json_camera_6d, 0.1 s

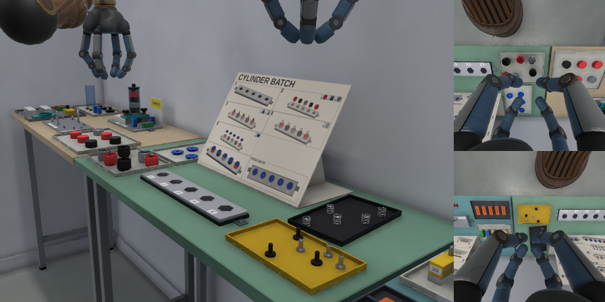R 116 -173 619, -1 97 26, 14 -26 96, 18, tips 0 -19 179, 18 0 178, 0 19 179, -18 0 178. L -339 -227 1237, -1 97 26, -99 -5 13, 46, tips 0 33 179, 33 0 179, 0 -33 179, -33 0 179. Base. Camera 371, 1 -97 -26
{"right": {"position": [0.116, -0.173, 0.619], "rotation": [-0.989, -0.048, 0.137, 0.144, -0.257, 0.956], "gripper": 0.018, "thumb": [0.000, -0.019, 0.179], "index": [0.018, 0.000, 0.178], "middle": [0.000, 0.019, 0.179], "ring": [-0.018, 0.000, 0.178]}, "left": {"position": [-0.339, -0.227, 1.237], "rotation": [-0.141, 0.256, -0.956, -0.990, -0.048, 0.133], "gripper": 0.046, "thumb": [0.000, 0.033, 0.179], "index": [0.033, 0.000, 0.179], "middle": [0.000, -0.033, 0.179], "ring": [-0.033, 0.000, 0.179]}, "base": [0.000, 0.000, 0.000]}

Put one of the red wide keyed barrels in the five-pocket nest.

{"right": {"position": [0.116, -0.168, 0.620], "rotation": [-0.989, -0.048, 0.137, 0.144, -0.257, 0.955], "gripper": 0.018, "thumb": [0.000, -0.019, 0.179], "index": [0.019, 0.000, 0.178], "middle": [0.000, 0.019, 0.179], "ring": [-0.019, 0.000, 0.179]}, "left": {"position": [-0.339, -0.222, 1.238], "rotation": [-0.141, 0.256, -0.956, -0.990, -0.048, 0.133], "gripper": 0.047, "thumb": [0.000, 0.033, 0.179], "index": [0.033, 0.000, 0.179], "middle": [0.000, -0.033, 0.179], "ring": [-0.033, 0.000, 0.179]}, "base": [0.000, 0.000, -0.001]}
